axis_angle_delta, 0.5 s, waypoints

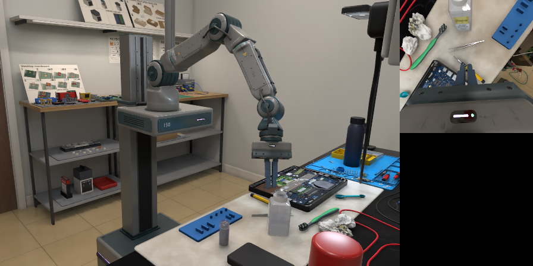R 710 -112 71, 28 -30 -91, -76 -64 -2, 5. Base. Camera 1150 -848 409, -69 69 -23, 70 71 2

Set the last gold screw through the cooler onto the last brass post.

position: 5.2 13.8 -0.8; rotation: 0.03 0.07 1.00 33.1; gripper: 0.7
base: 0.0 0.0 0.0
